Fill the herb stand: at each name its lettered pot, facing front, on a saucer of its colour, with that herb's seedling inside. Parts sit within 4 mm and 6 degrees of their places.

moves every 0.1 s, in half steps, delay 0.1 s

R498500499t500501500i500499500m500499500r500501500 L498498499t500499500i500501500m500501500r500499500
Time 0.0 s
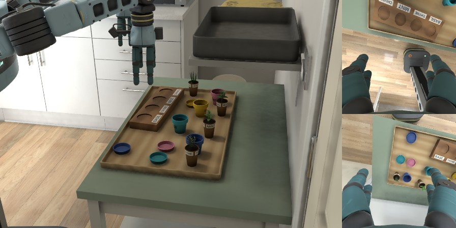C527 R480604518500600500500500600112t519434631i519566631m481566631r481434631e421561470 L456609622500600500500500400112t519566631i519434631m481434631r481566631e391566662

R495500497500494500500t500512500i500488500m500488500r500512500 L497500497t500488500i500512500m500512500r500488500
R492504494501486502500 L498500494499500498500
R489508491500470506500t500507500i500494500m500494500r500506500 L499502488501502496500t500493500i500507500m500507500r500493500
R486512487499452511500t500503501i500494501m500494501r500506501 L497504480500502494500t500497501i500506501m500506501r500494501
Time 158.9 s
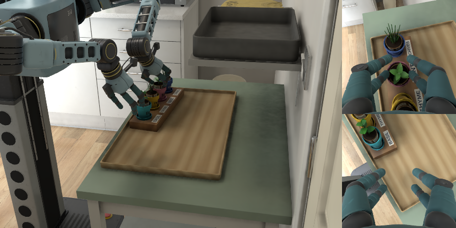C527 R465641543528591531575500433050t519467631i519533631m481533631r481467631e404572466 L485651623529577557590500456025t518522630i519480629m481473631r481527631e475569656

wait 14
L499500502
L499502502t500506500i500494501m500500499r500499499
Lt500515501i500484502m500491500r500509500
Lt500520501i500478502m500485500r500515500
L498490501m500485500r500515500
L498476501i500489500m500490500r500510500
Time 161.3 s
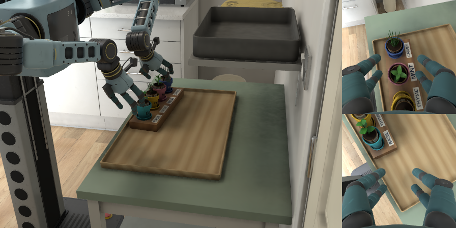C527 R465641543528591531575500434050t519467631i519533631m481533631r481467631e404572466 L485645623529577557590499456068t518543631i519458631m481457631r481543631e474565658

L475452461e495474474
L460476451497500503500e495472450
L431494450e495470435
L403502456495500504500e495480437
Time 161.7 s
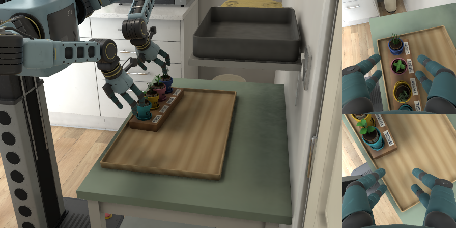C527 R465641543528591531575500433050t519467631i519533631m481533631r481467631e404572466 L481635616527579555590500456069t518543631i519457631m481457631r481543631e472560655

L381504468495500504500
L374504478493500504500
L385504488
L402502491495498504500
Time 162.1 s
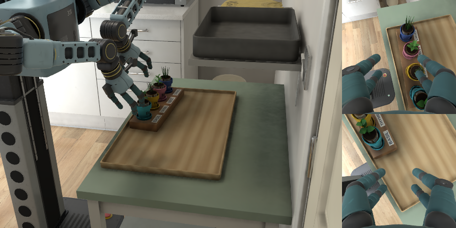C527 R465641543528591531575500433050t519467631i519533631m481533631r481467631e405572466 L462636609527581553590499456069t518543631i519457631m481457631r481543631e472557644

L428502495
L451502497
L473502499
hold
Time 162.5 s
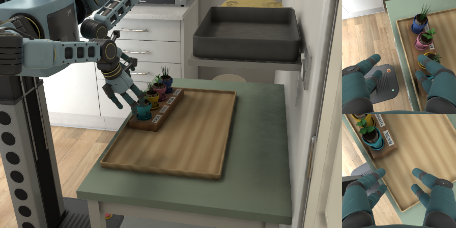C527 R465641542528591531575500433050t519467631i519533631m481533631r481467631e405572467 L448636607526582551590499456069t518543631i519457631m481457631r481543631e471558636

hold
hold
hold
hold
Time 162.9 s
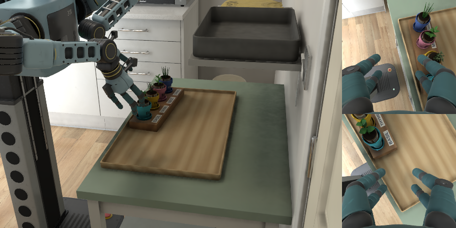C527 R465641543528591531575500433050t519467631i519533631m481533631r481467631e405572467 L447636607525582551590500456069t518543631i519457631m481457631r481543631e471558636

hold
hold
hold
hold
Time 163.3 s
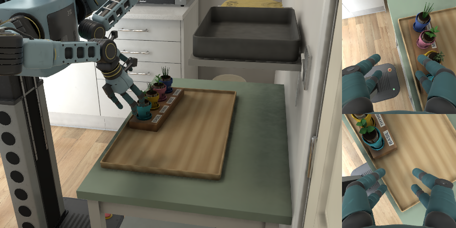C527 R465641543528591531575500433050t519467631i519533631m481533631r481467631e405572466 L447636607525582551590500456069t518543631i519457631m481457631r481543631e471558636

hold
hold
hold
hold
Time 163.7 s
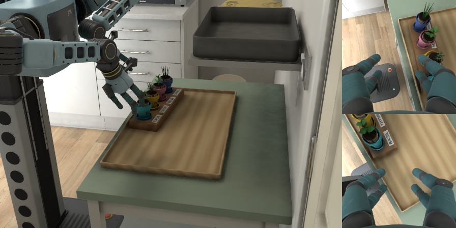C527 R465641543528591531575500433050t519467631i519533631m481533631r481467631e404572466 L447636607525582551590500456069t518543631i519457631m481457631r481543631e471558636

done
